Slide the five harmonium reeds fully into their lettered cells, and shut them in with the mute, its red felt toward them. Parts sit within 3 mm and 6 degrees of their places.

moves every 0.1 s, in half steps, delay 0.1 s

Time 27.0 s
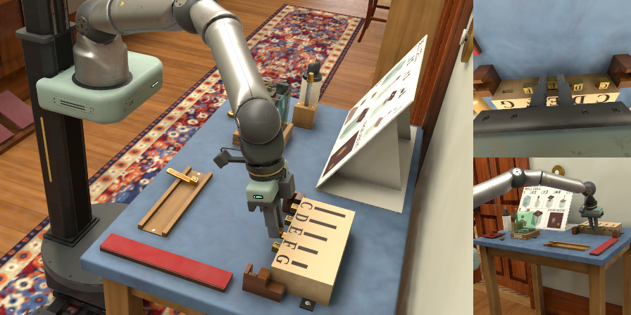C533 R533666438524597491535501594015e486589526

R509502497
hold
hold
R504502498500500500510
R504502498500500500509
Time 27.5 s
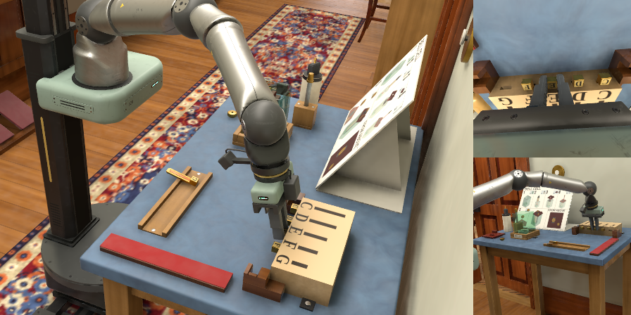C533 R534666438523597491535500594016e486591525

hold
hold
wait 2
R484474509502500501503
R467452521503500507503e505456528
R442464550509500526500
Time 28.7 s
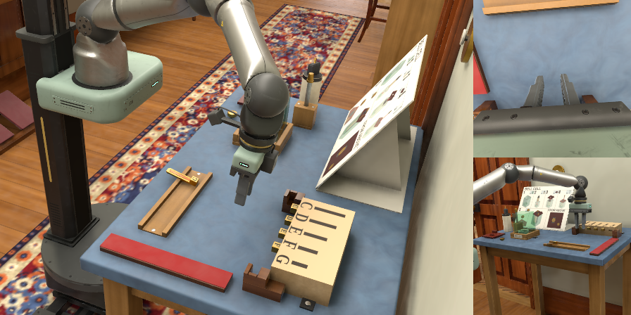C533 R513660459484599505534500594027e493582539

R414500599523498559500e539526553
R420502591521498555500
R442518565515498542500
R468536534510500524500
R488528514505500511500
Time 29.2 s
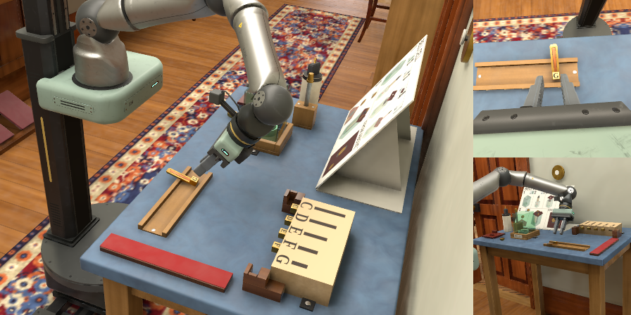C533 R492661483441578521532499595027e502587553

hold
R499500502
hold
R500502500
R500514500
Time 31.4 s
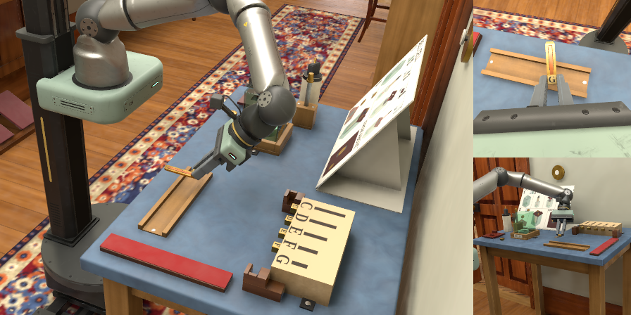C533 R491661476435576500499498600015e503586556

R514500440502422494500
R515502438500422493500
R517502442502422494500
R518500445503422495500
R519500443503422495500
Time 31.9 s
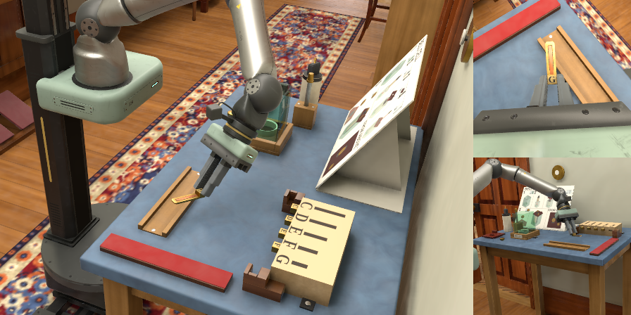C533 R495661460456580460431498572015e499575562

R520500446506422494500
R520502449508422496500
R519502450507422497500
R519502450507422497500
R520500453507422497500e388464401
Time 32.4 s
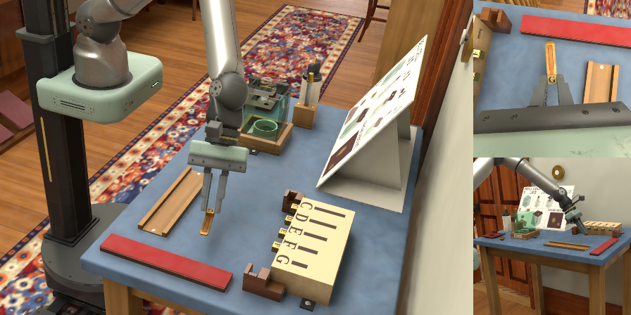C533 R500662446495584446400497506015e483560549

R520498453506420499500e386482401
R519498455506420502500e384502400
R517500456506422502500e382522399
R517498456507422500500e387540402
R515498457506422502500
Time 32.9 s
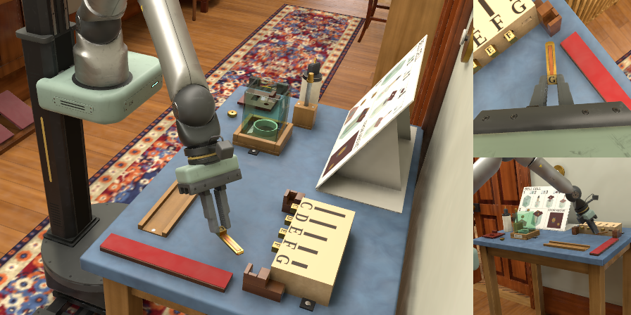C533 R506662433529587461423497436015e454558522

R514500458504426501500
R522508464503446499500
R528516473503468499500
R522512486502484501500
R506504494500496500500
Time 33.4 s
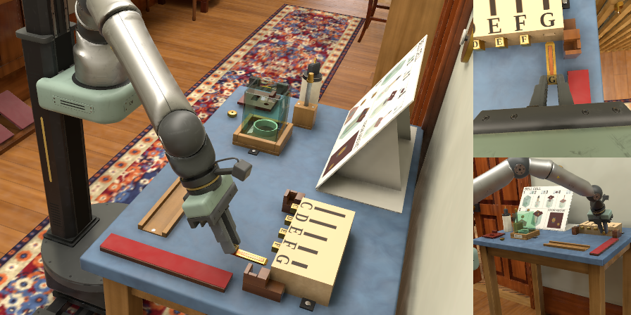C533 R512664424542589484465500406015e440576504

hold
hold
R511500495
R523500491501500503500
R537500489
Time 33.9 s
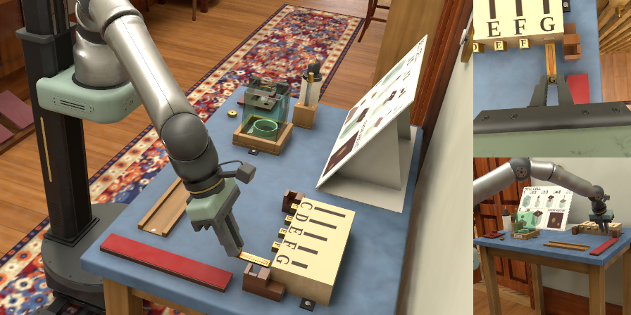C533 R513664423542589484465500406015e442579503

R543498486
R549502480
R549502480
R539502485
R523502491
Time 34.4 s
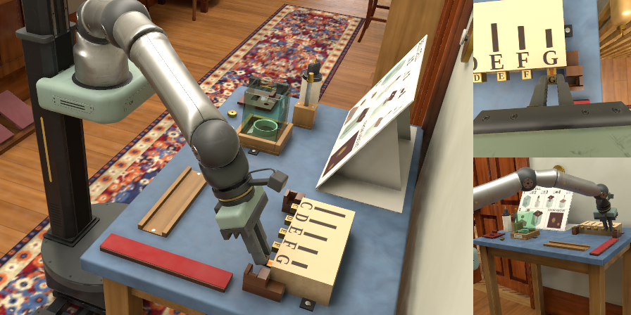C533 R526664419542590484466500406015e453590502

R509502497
hold
hold
R504502498500500500510
R504502498500500500508
hold
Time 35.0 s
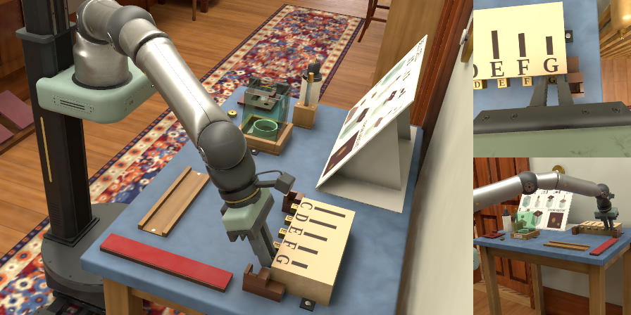C533 R527664418541590484465500406019e455594502

hold
R504500498
hold
hold
R489474502498500499538
R467454507500500500500
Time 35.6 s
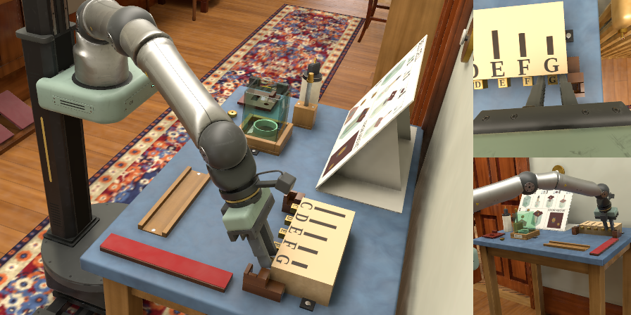C533 R527664418541590485465500406023e456594502

R426464510502500504500
R397494510505500511500
R382506510507500514500
R380508511506500516500
R380510511506502516500
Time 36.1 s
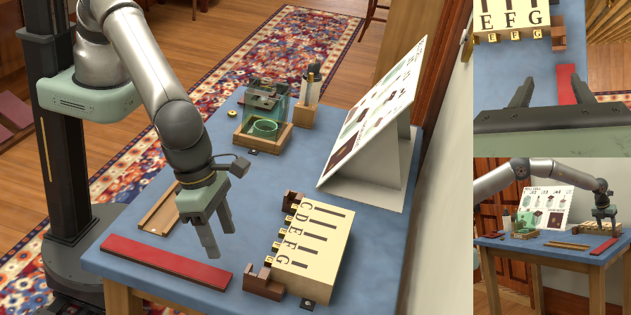C533 R503659421533593487465500406060e443578504

R388512509507502514500
R423528506505500511500
R459542504503500507500
R484530502
R496510499
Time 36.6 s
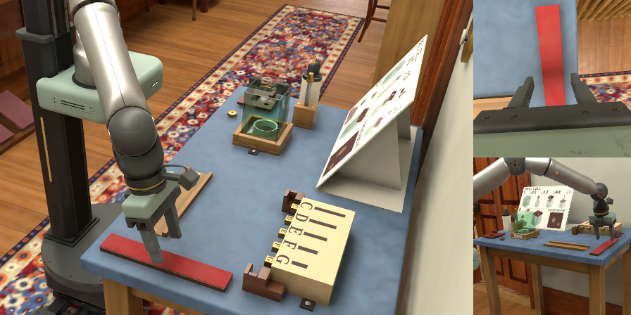C533 R481666423524597491464500407060e433573504

hold
hold
R499516502
R499534502
R498534499
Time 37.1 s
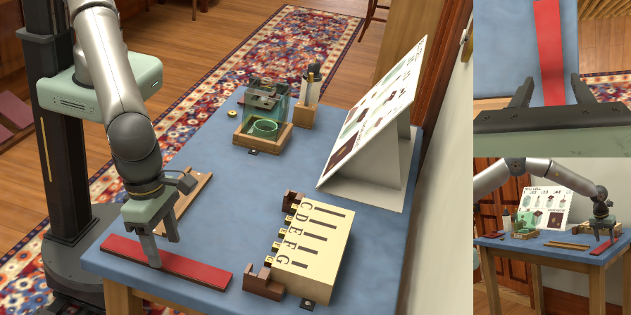C533 R481669423524597491464500407060e433574504

R500524500
R500512500
hold
R500500500
R500500500500500500460
R500500500500500500460
R500500500500500500460
hold
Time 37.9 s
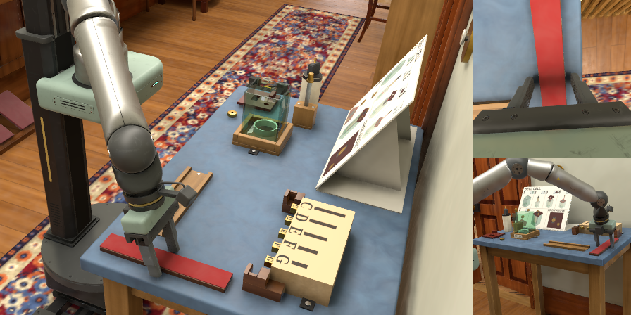C533 R481673423524597491464500407060e433577502

hold
R500500500500500500460
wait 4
R500472500
R502444501500502500500
R509424504500510500500
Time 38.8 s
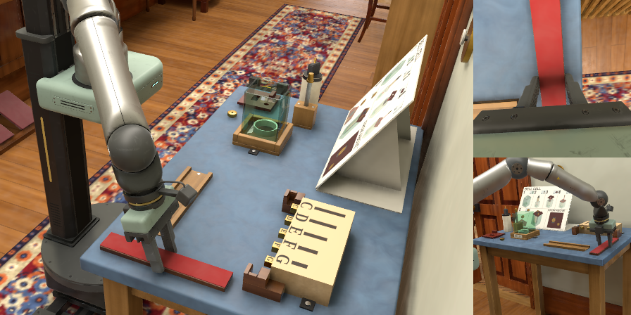C533 R481671423524597491464500407041e433576503

R524426507500520500500
R548452515500542500500
R569484523500562500500
R577498525500570500500
R577498525500572500500
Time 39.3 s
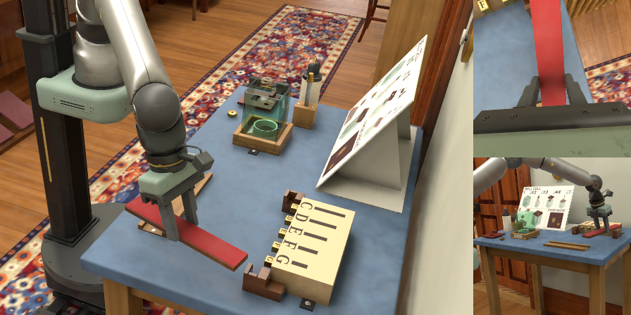C533 R491657426520597484437500422041e442566511

R576498527500572500500
R576500527500572500500
R575498529500572500500
R575498529499572502500
R575500529499572502500
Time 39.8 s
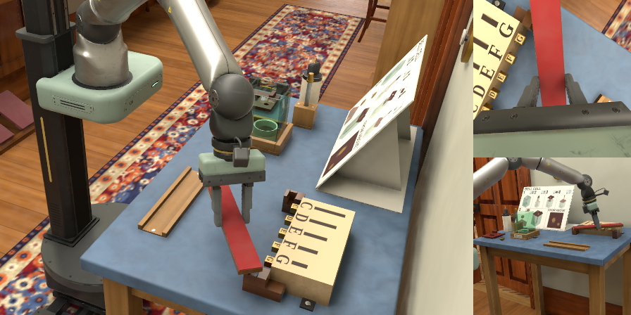C533 R512656433505597475402500481041e466568522

R571502526500568500500
R553514521500550500500
R532524514500530500500
R514518505498514499500
R504506501
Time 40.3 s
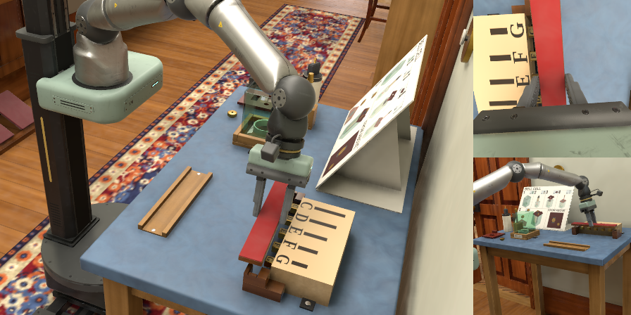C533 R528659440490597476406499534041e482582526

R500500500501500498500
hold
hold
R500508500
R498516499
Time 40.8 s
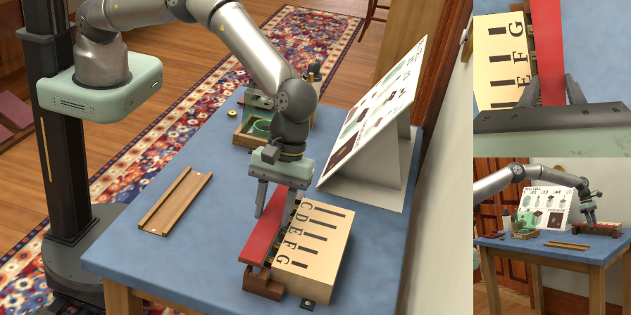C533 R529660440491597476407500535041e483583526

R498516499
R500510500
hold
R500502500
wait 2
R500502500499500502510
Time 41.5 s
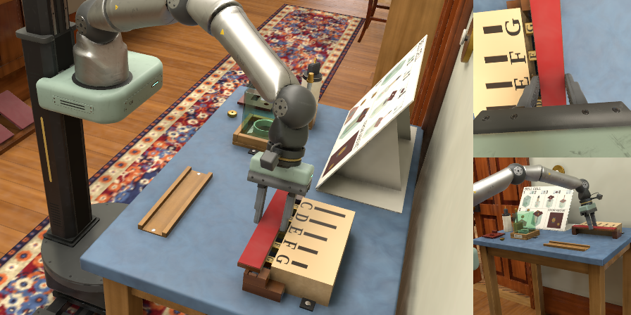C533 R529662440491597476406500535041e483584525

R500502500499500502506
hold
hold
R500500500
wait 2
R500490500491502484505
R497482501484504467500
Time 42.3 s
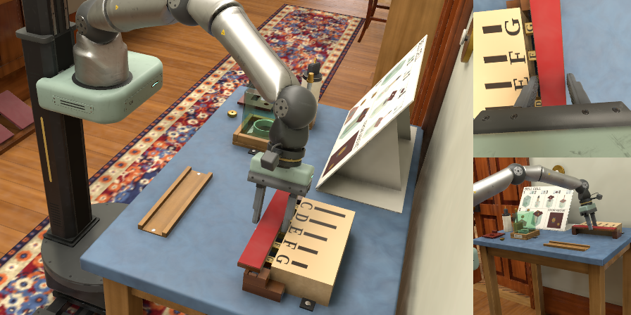C533 R529663440490596475406500535047e483584526

R496480502476504453500
R495490504472504445500
R493492507468506440500
R492494509465506438500
R489496509465506438500e378476437
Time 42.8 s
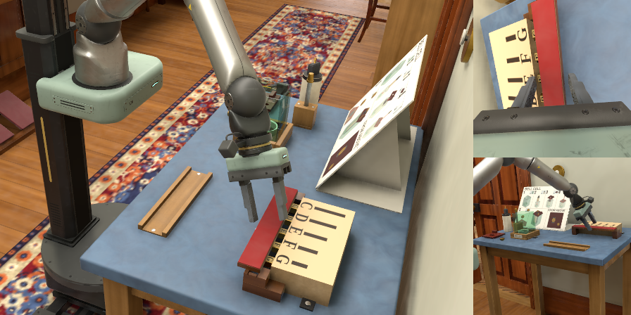C533 R528660441530583454419548534052e469560531

R489492509464506435500e384508425
R497488512468504440500e413530429
R496490509475504452500e444538443
R497496505485502468500e471532464
R499500502495500487500
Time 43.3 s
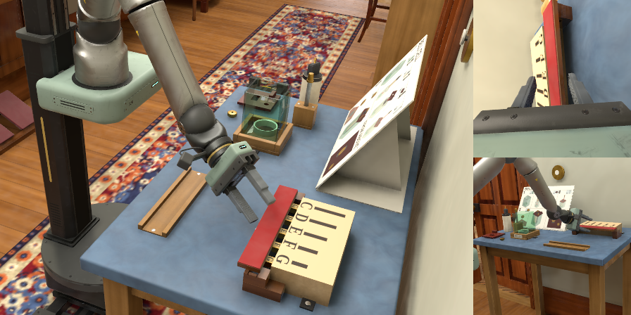C533 R525657444561539431459590516052e445562515

hold
hold
hold
hold
R508504491
R517508482
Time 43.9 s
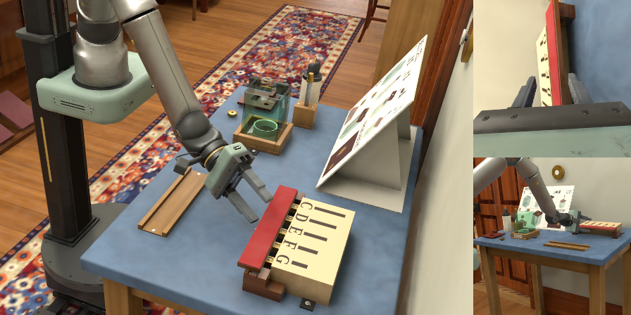C533 R525657444563534431465593513052e443564513

R519510479
R517508482500498500500
R509502490
hold
hold
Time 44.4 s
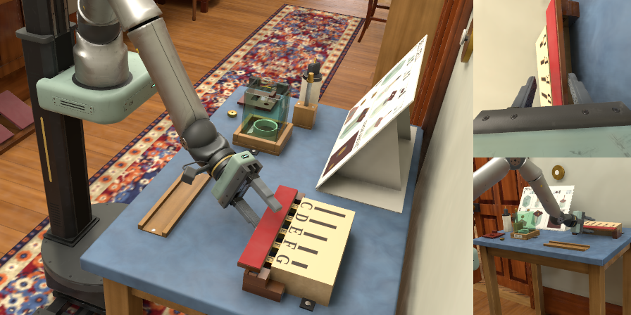C533 R529659439564534431465593513052e445568511

R502502501500500500460
R502502501500500500460
R500500500500500500460
R500498500500500500481
hold
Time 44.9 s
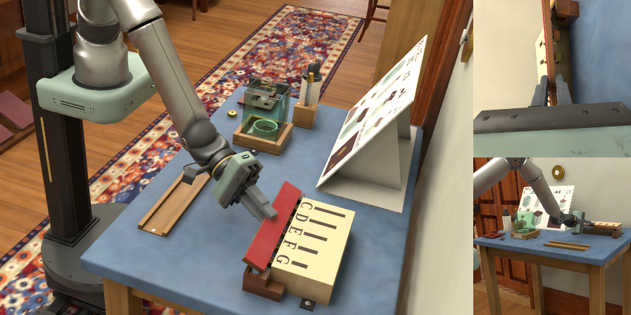C533 R529659440564534431465593513012e445568511

R500500500
hold
hold
R501494498507500519500
R501490498514500536500
R502488501516502544500
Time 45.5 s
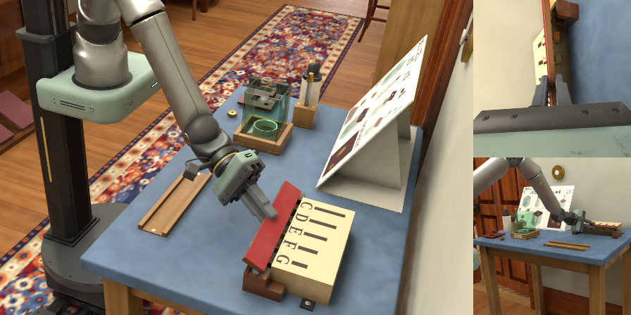C533 R529658439560543433456588516011e447565513

R500490500516502547500
R504488501518500546500
R506490499519500544500
R508492498518500546500e607522574
R508492498516500547500e592540553
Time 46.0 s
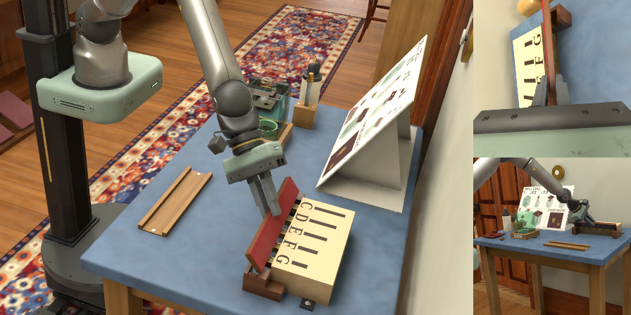C533 R530656439535574443424558529011e468558533

R505494496518502556500e580562528
R505496496521502562500
R504498498520502557500
R503498499514500543500
R501498498508500524500
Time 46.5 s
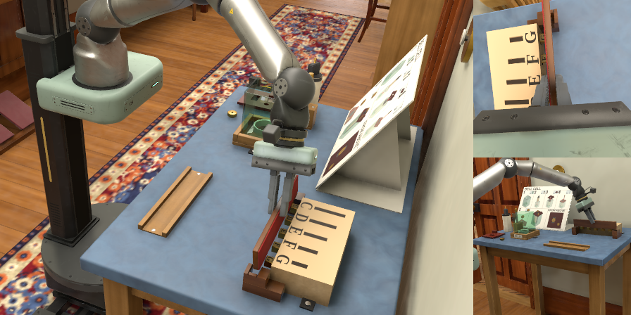C533 R531655439491591458407507535011e488576537

hold
R498500499
hold
hold
R498502499499500502500
R498504496496500502500
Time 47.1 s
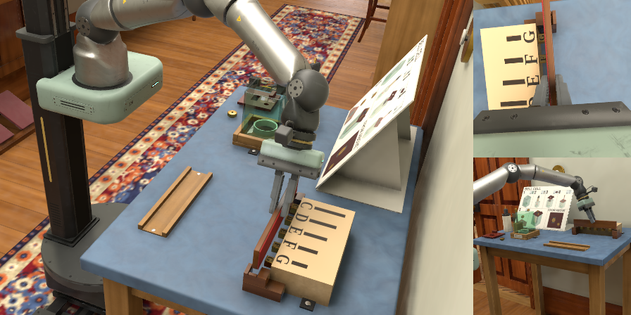C533 R531655439485591460406500535011e490582535

R499506497493500503500
R501510503492500504500
R501512506491500503500
R502512504491500503500
R503508507
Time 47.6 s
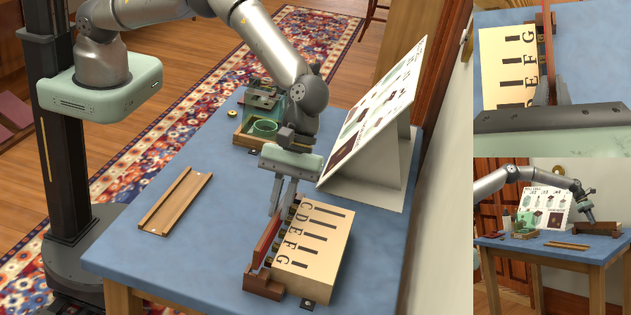C533 R531657439483587455407500536011e492583538

R503506507
R501508506504500498500
R501514503509498497500
R502518501512498496500
R501516498512500496500
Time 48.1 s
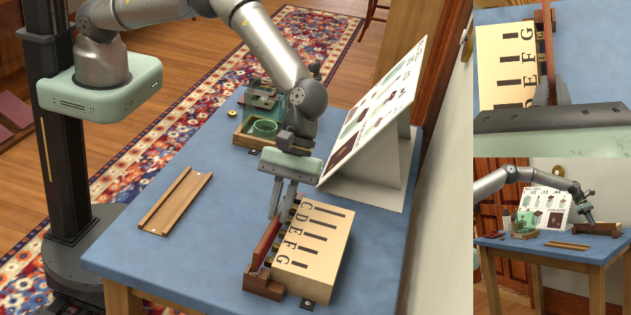C533 R531660439483588455407500535011e492584538

hold
R502504501
hold
hold
R502504501501500498510
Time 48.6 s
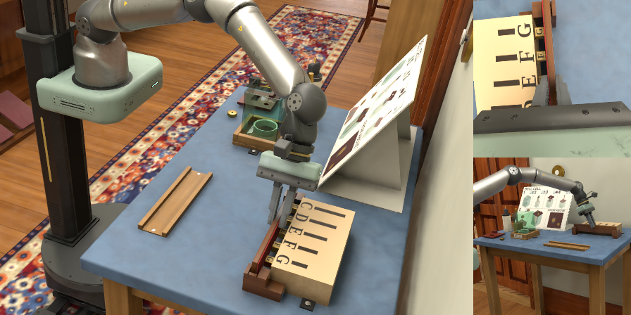C533 R531661439484590460407499535011e491585535

R502504501501500498509
R498500499
hold
hold
hold
hold
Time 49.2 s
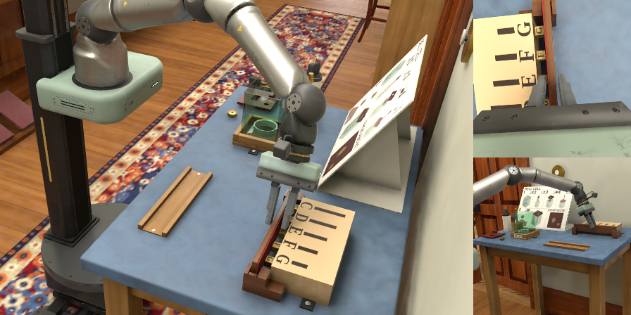C533 R531662439485591461407500535020e491585534

hold
R500474500
R496448502500500500540
R473436511
R448436520
R432436526
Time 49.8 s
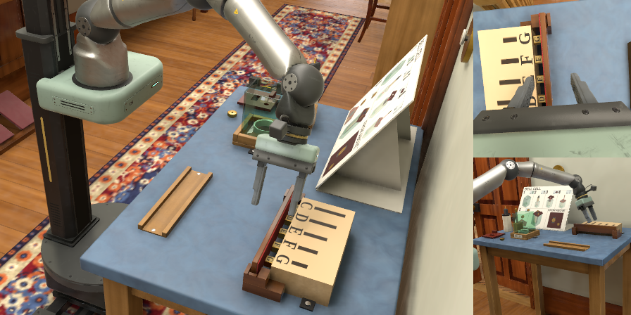C533 R527651441485591460407500536060e489578537

R425444529
R434456526
R453468519
R474484509
hold
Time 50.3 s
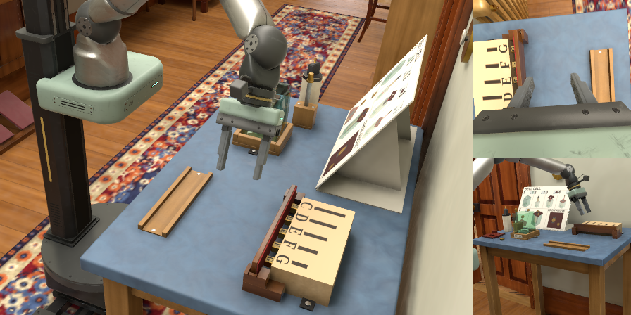C533 R511638447485591460406500535060e480558546

hold
hold
hold
hold
hold
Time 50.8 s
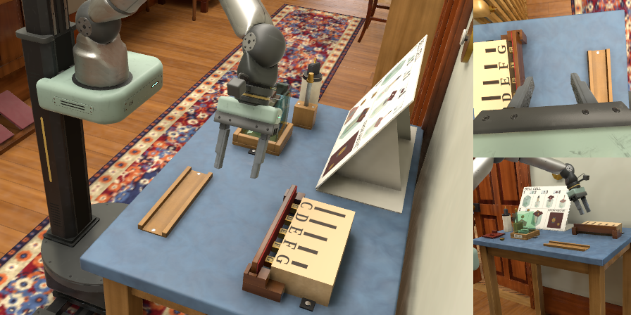C533 R510638447485591461406500535060e479558547

hold
hold
hold
hold
hold
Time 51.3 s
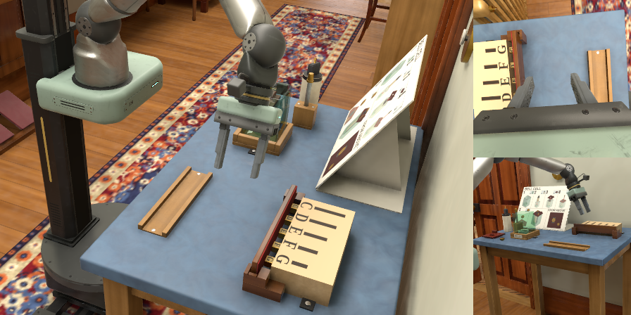C533 R510638447485591461407500535060e479558547

done
